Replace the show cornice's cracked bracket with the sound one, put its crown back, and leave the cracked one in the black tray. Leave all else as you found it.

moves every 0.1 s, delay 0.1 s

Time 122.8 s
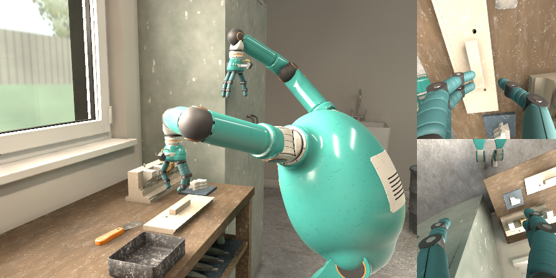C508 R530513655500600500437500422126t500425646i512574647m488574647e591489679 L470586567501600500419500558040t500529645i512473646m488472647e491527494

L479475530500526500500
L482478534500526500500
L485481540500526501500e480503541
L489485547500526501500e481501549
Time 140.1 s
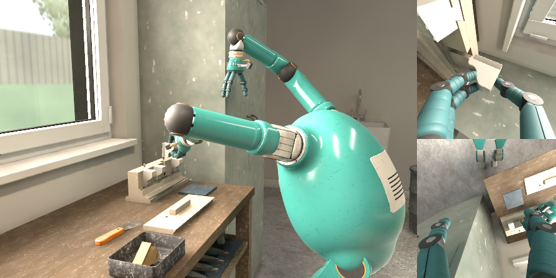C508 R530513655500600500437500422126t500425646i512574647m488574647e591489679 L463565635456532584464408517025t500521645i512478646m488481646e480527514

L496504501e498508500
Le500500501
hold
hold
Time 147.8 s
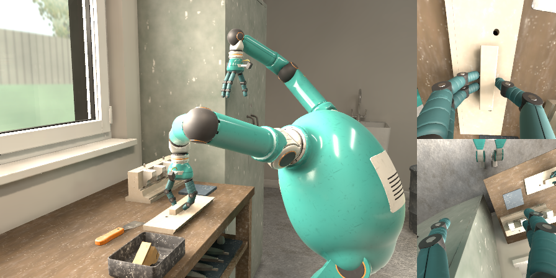C508 R530513655500600500437500422126t500425646i512574647m488574647e591489679 L476602560500600500407500538025t500522646i512480647m488481647e495527490

Lt500501500i500505500m500501500
Lt500491497i500504498m500505498
Lt500477491i500513494m500515494
Lt500467483i500523489m500524489
L500499500t500466481i500526488m500526487
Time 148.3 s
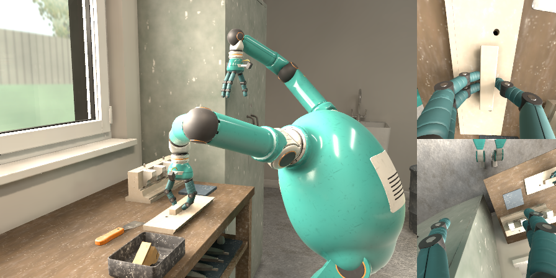C508 R530513655500600500437500422126t500425646i512574647m488574647e591489679 L476603560500600500407500538020t500520645i512483646m488483646e495527490

L500490500
L499479501t500467482m500527488
L495466510m500527487
L492455521
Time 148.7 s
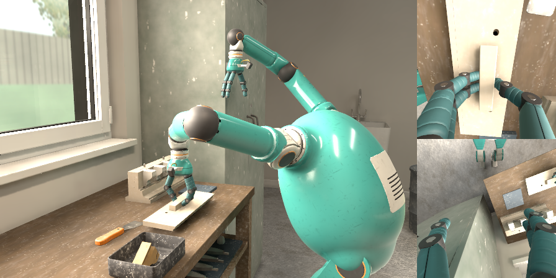C508 R529513655500600500437500422126t500425646i512574647m488574647e591489679 L475597561500600499407500538019t500519644i512483646m488483646e495526490

L487454532e470529526
L483457539
L482459543
L483461545500499500500e472508555
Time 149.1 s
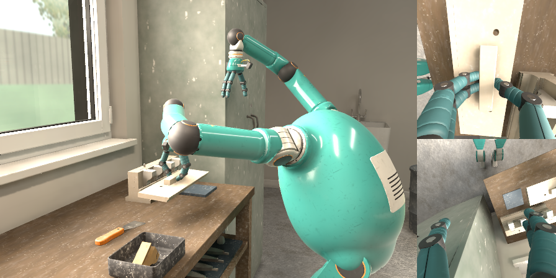C508 R529513655500600500437500422126t500425646i512574647m488574647e591489679 L469578575500600500407500538019t500519644i512483646m488483646e484537501

L482465548e481488553
L481471550e487478554
L480481553t500468483i500527487e492476553
L478490555e497475552
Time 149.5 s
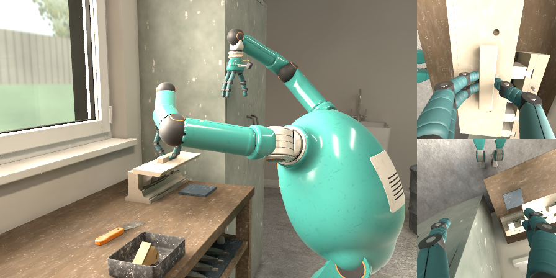C508 R530513655500600500437500422126t500425646i512574647m488574647e591489679 L461565597501600499407501537019t500519644i512483646m488483646e475535526

L477494556e501478554
L478495556e504485558
L480499552
L482501545
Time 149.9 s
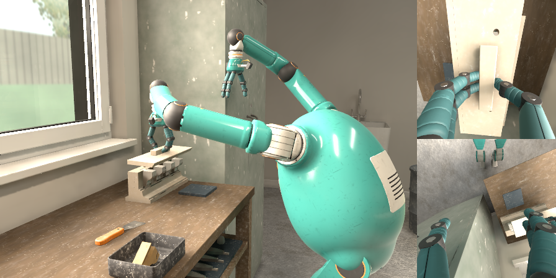C508 R529513655501600500437500422126t500425646i512574647m488574647e591489679 L452564621501600499407501537019t500519644i512483646m488483647e476526551

L488506531
L494509517
L497507506
hold
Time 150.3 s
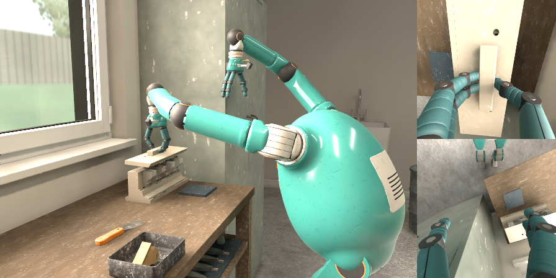C508 R529513655500600500437500422126t500425646i512574647m488574647e591489679 L447567633500600500407500537019t500519644i512483646m488483647e479528568

hold
hold
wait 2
L500498500
L500499500499501499500
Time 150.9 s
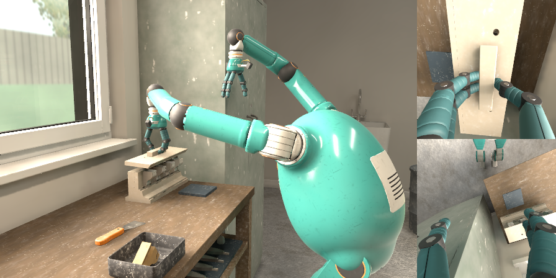C508 R529513655500600500437500422126t500425646i512574647m488574647e591489679 L447568633500600500407500537019t500519644i512483646m488483647e479528568

L500500501498501498500
L500500501
L500501500499500499500
L500502499
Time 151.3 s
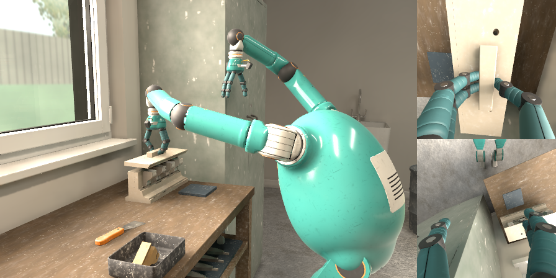C508 R529513655500600500437500422126t500425646i512574647m488574647e591489679 L447569633502600498407502538019t500519644i512483646m488483647e480529570

L500502500
L500502500
L501503500
L501503499
